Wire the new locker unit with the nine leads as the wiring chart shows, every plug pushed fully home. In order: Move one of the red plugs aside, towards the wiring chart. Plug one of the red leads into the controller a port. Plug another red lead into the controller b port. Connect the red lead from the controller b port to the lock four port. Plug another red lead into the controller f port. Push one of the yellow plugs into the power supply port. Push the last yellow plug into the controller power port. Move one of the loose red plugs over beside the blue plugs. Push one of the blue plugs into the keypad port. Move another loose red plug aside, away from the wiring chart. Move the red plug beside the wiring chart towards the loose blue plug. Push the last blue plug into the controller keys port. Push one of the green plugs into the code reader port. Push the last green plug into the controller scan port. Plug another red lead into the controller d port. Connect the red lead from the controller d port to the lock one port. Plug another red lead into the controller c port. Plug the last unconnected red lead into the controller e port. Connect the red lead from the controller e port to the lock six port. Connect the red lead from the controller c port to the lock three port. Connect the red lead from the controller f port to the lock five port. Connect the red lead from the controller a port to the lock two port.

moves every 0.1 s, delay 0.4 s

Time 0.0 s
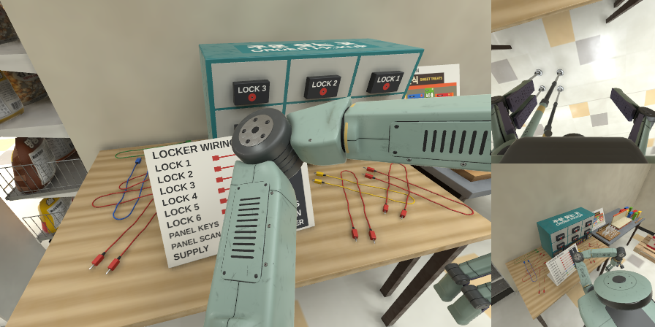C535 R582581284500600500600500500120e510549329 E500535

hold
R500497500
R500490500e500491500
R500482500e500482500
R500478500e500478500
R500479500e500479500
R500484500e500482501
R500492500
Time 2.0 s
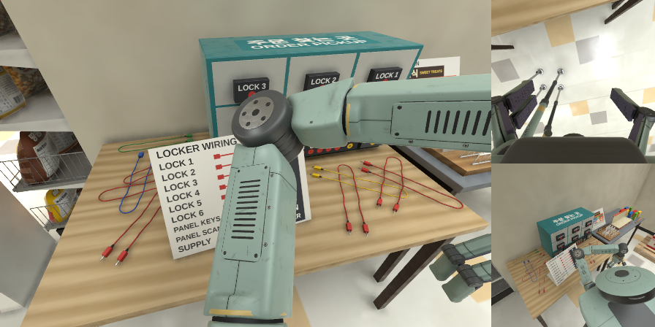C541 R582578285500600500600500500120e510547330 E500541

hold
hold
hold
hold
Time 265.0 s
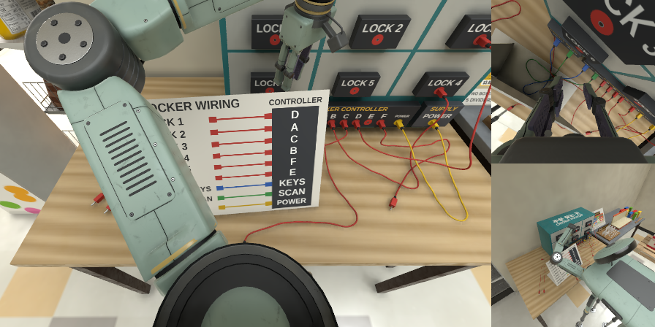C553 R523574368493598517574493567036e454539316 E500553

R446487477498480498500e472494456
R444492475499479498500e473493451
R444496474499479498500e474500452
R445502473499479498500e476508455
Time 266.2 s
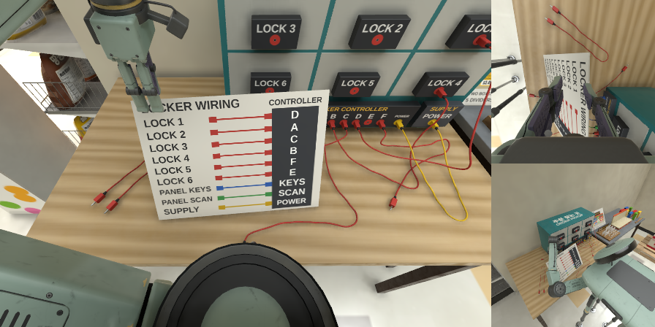C553 R454567337492599507491492599036e419540261 E500553

R459544492497478503500e496513489
R461547495496478503500e496512496
R464548498496478503500
R466548500496479503500
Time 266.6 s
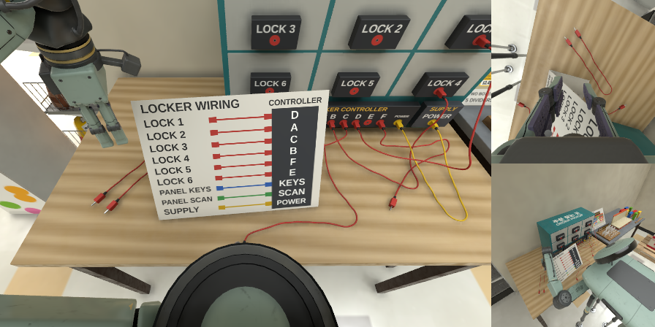C553 R433582328489599501460495591036e417543244 E500553

R467550501496480503500
R470550502496482502500e494519514
R475546502496484502500e495518514
R483535501497489502500e496516510
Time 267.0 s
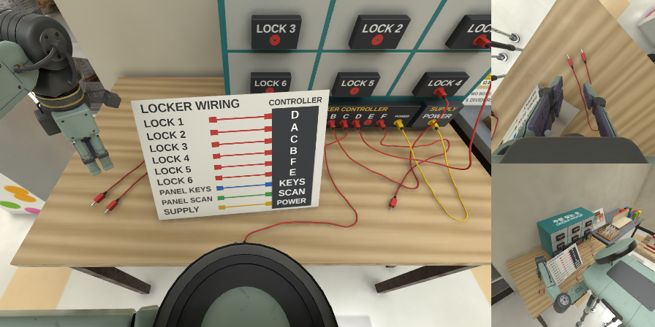C553 R416602326487599491432498573036e415549242 E500553

R491524501499495501500e498511505
R496513502500498501500
hold
hold
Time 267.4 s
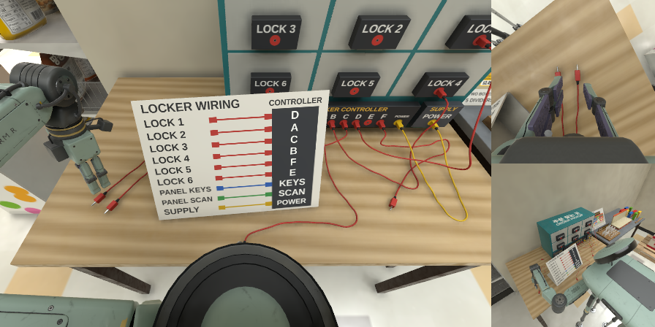C553 R404623326488597481415500553036e412557247 E500553

hold
R499509500500500500485
R499517501
R499520501
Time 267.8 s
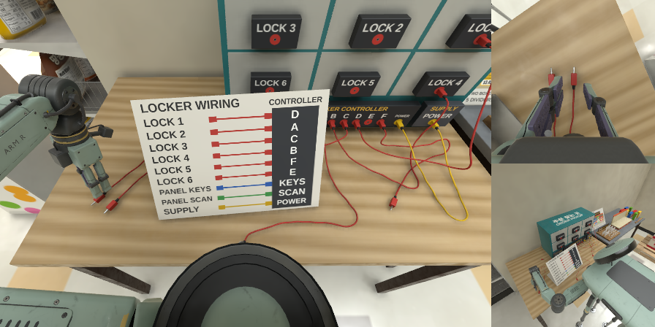C553 R402627327488597480414500550036e412560249 E500553

R499517501
R500510500
R500503500500500500479
hold
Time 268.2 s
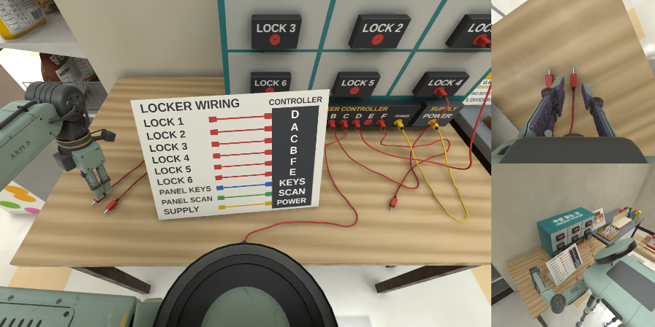C553 R402632327488597480414500550027e412562249 E500553

hold
hold
hold
hold
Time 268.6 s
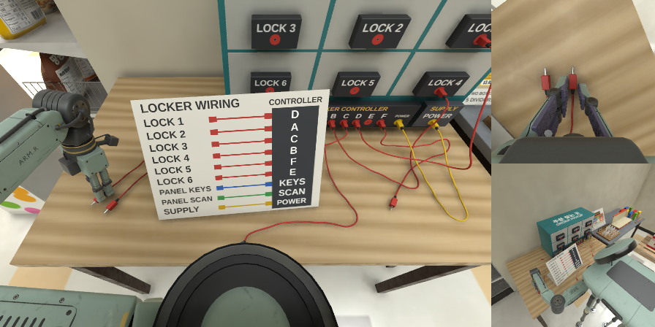C553 R402635327488597480414500550015e411565250 E500553

R500498501500501500500
R501484507501504501500
R503469516502508501500e503482508
R505461528503514501500
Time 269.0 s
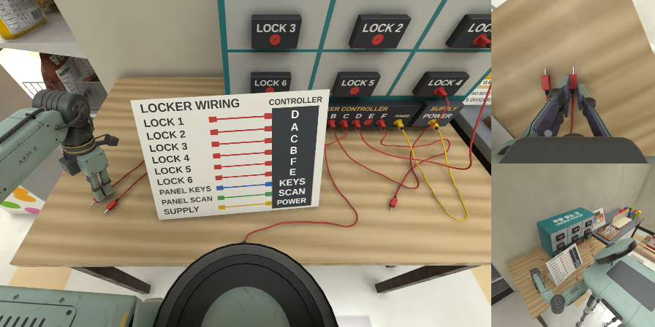C553 R402635327488597480414500550012e411565250 E500553

R507459538505520502500
R508460543506523503500
R509460545506524503500e507483524
R513460546505524505500e509481526
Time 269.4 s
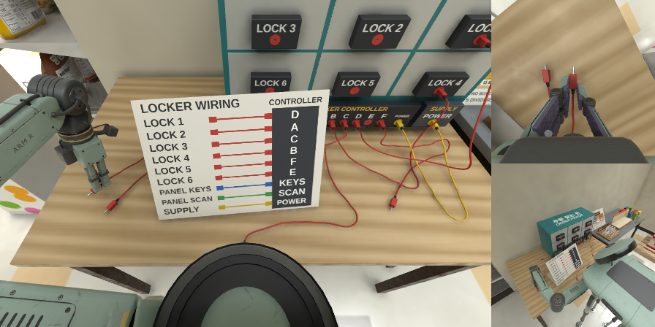C553 R403627332486597483418498558012e412561251 E500553

R515461544504524507500e510482527
R516461543504524508500e510484524
R518461542505524508500e511484521
R519461542506524509500e511485518
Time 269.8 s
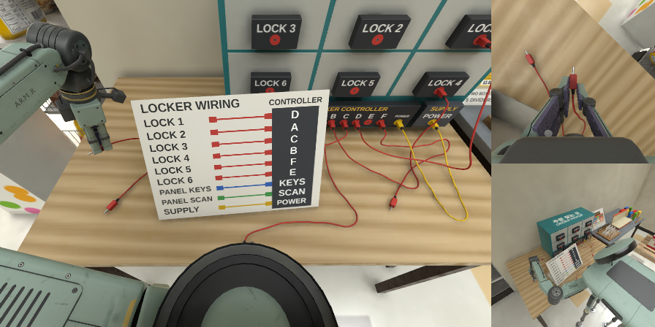C553 R406609351478598497443490581012e414554261 E500553

R521460543507525510500e509493520
R520460541507524511500e507500520
R520461539507524511500e508497517
R522458538507524512500e508499519
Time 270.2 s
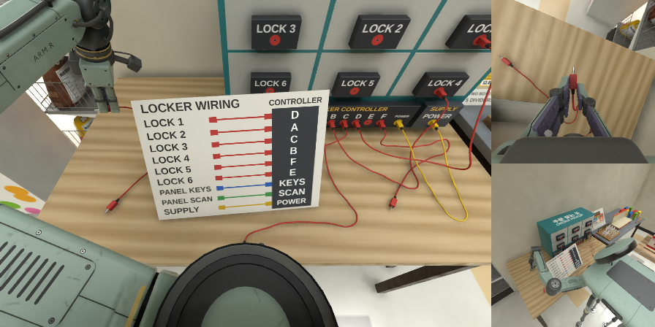C553 R414592369468594513477480595012e419547272 E500553

R522455534506522513500e509498519
R522454531505521514500e510499520
R521453528505520515500e511496517
R522451526505520516500e512497518
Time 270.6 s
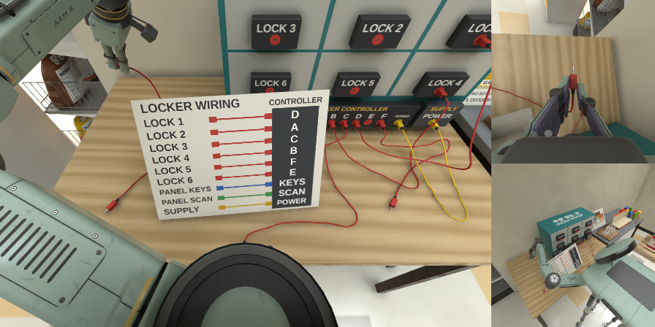C553 R423574387462586534517470594012e423544281 E500553

R522448524506520517500e512496517
R522448522507518518500e511498516
R522447521508518519500e510500515
R522447519510518519500e508500512
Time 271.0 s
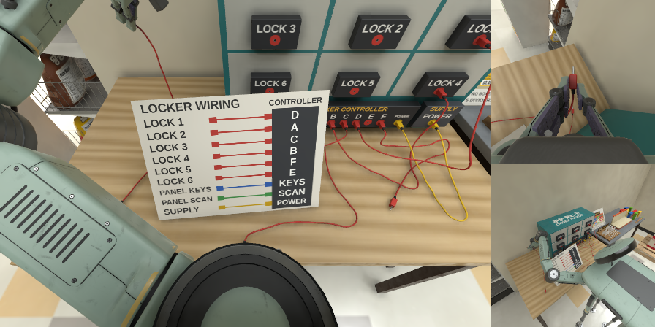C553 R433553401459574553552472580012e427543290 E500553

R521446517512517518500e505495503
R521444516514516518500e505499506
R522443516515516519500e504503507
R520447515516515517500e502502504
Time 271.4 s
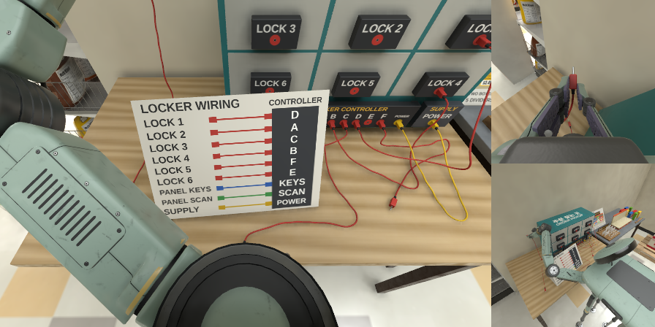C553 R443530410459557571579483559012e433542297 E500553

R518451512516513515500
R514461508514510511500
R509475505510507507500
R503489503505504503500
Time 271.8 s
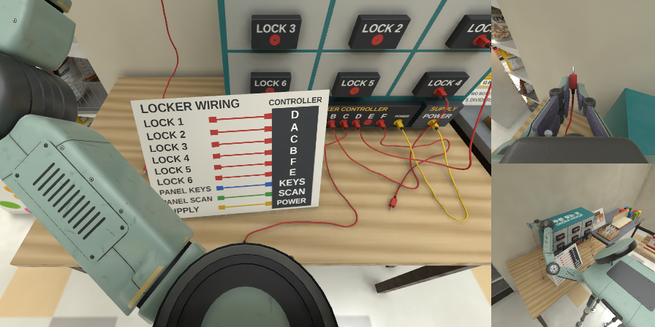C553 R452506417466531589593498537012e436541300 E500553

R500497501
hold
hold
hold
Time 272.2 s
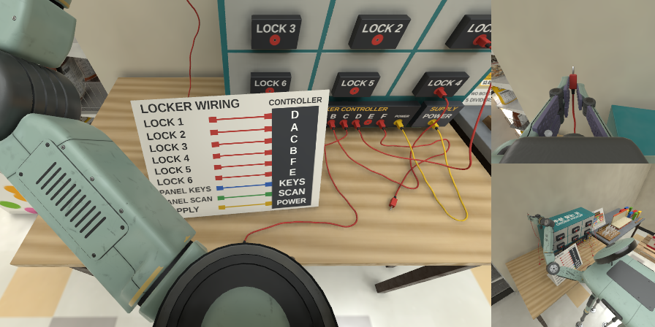C553 R457491421475511596597507524012e436541301 E500553

R500500500
hold
hold
hold
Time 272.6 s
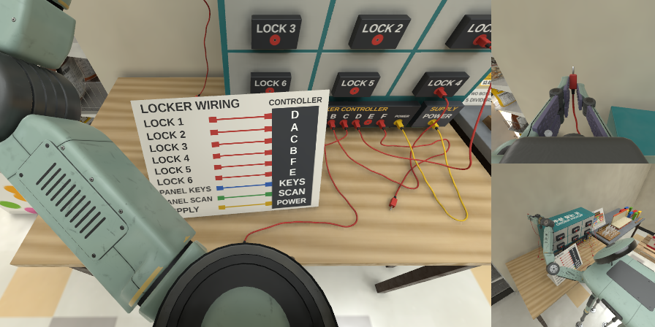C553 R457491421476510596597507524012e436542301 E500553

hold
hold
hold
hold
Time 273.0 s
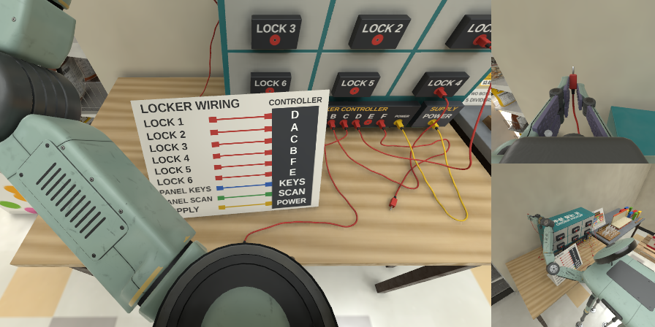C553 R457491421476510596597507524012e436542301 E500553

hold
hold
hold
hold
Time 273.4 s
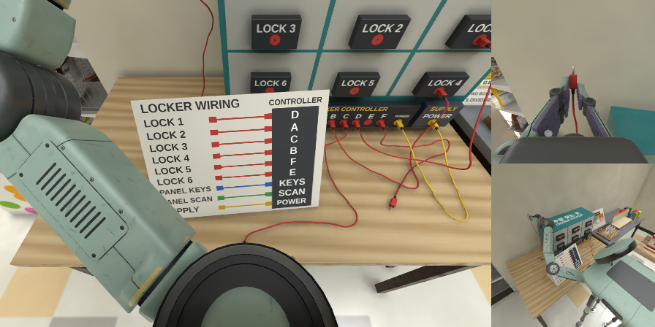C553 R457491421476510596597507524012e436542301 E500553

hold
hold
hold
hold
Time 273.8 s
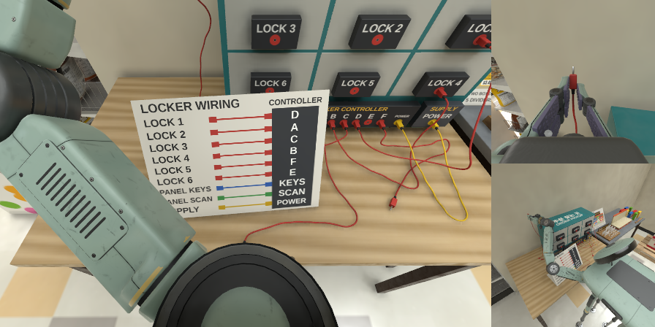C553 R457491421476510596597507524012e436542301 E500553

hold
hold
R498486499505500504500e499496496
R495471497510499508500e498494493
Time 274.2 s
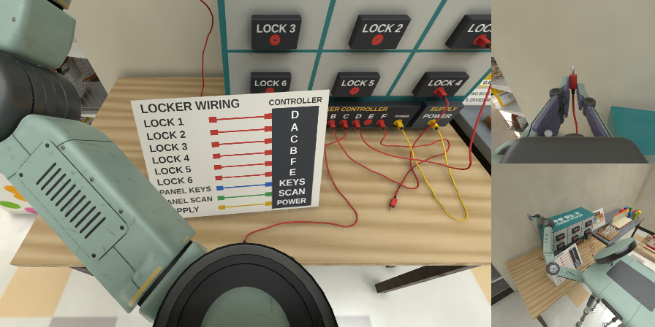C553 R457491421476510596597507524012e436542301 E500553

R493465493512498510500e498498496
R491467490511497511500e498506501
R487472487509496512500e495505498
R485476483507495513500
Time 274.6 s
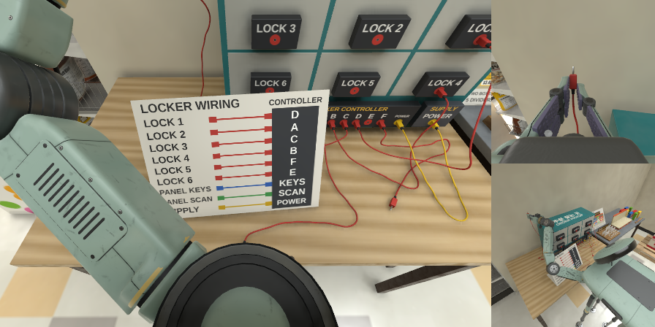C553 R456487421475505597597509524012e436541300 E500553

R483481479505494513500
R482488477502494512500
R481494476500494511500
R481499475499493511500e487497474
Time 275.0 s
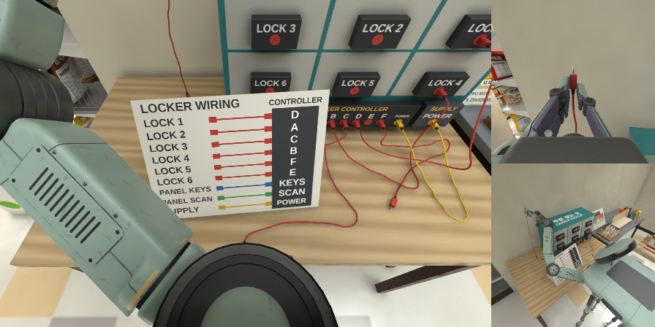C553 R452474416471486595592522531012e435541299 E500553

R484505474496494510500
R488511473494495509500
R493519474491496508500e487508481
R497525476489497506500e489510485
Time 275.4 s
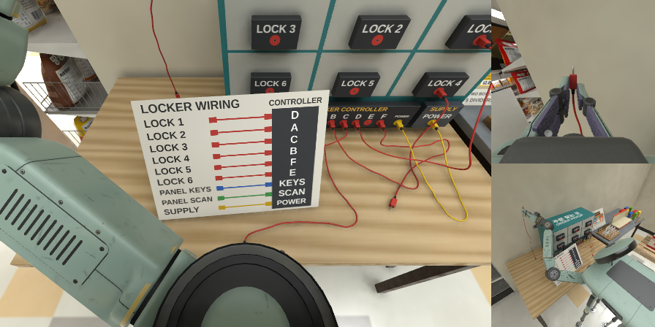C553 R443469404465477591582539541012e428540288 E500553

R502529479487498504500
R506530482487500502500
R510532485486501501500
R512534488485501500500e498495487
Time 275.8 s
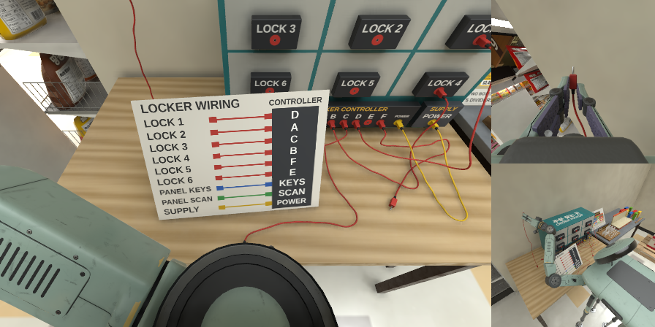C553 R440475394462482591575552541012e424541280 E500553

R513533489484501500500
R513531490485502500500
R512527493487502500500
R509520496490501499500
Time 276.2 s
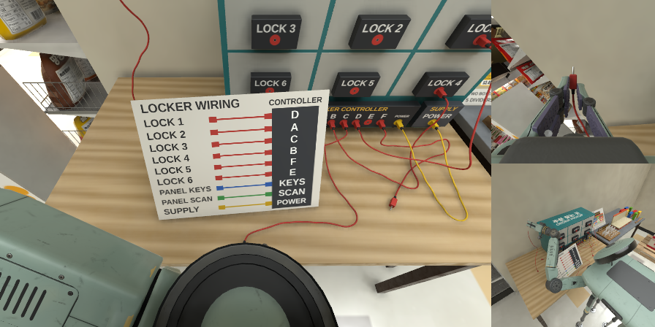C553 R443489386462499593573561530012e420543273 E500553

R506511498
R502503499498500500500
hold
hold
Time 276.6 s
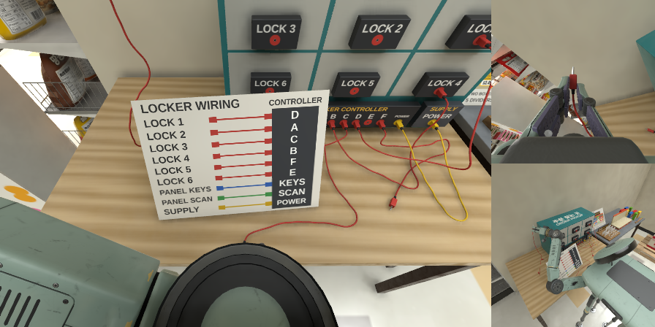C553 R448502382464517592573566516012e420542270 E500553

R500500500
hold
hold
hold
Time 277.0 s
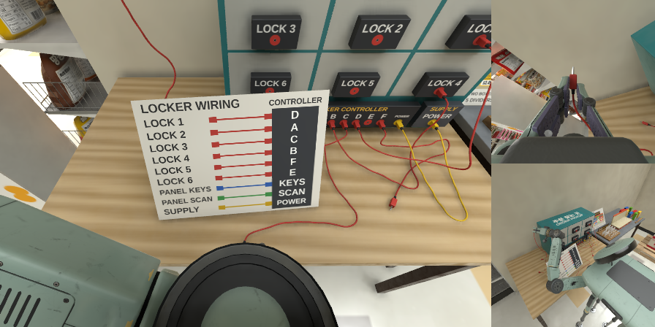C553 R449503382464521591574566514012e421541270 E500553

hold
hold
hold
hold
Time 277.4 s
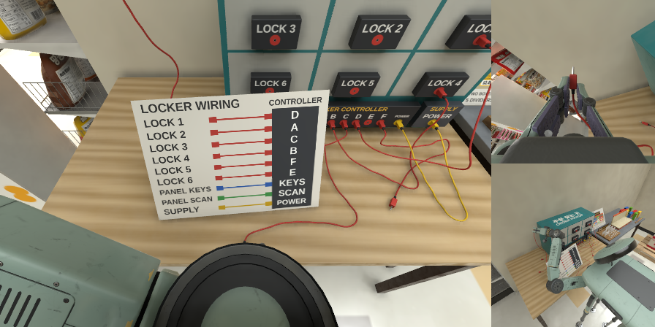C553 R449503382464521591574566514012e420541270 E500553

hold
hold
R519500496500503496500e502496501
R539499492500506492500e505493506
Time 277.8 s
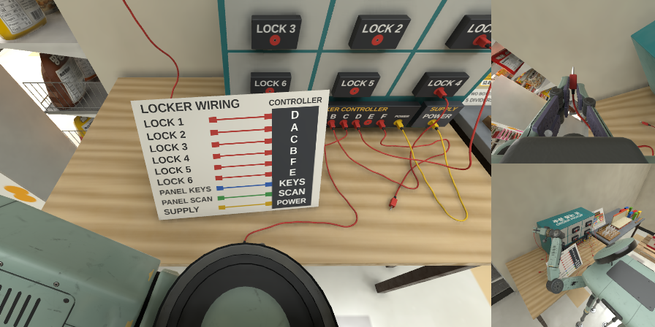C553 R449503382464521591574566514012e420541270 E500553

R553499489499507490500e508492513
R559499489499508489500
R556499491498508489500e511501532
R552499492498508489500e512503534
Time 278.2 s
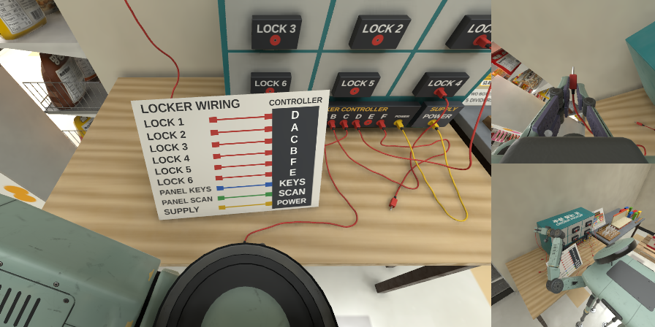C553 R454503381468522592577563512012e421541270 E500553

R548501494498507489500e512499526
R544500495498506490500e513494519
R543500495498506490500e513493518
R543500496497507489500e514494519
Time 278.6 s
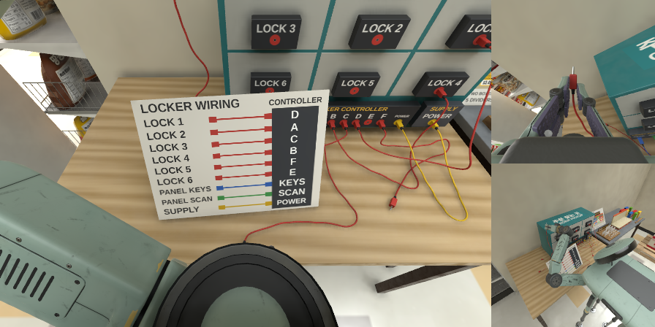C553 R478503376483527595587550501012e425538279 E500553

R544501497497507489500e516496522
R545502498496506489500e521504533
R544506498494506490500e523505534
R543511498492506490500
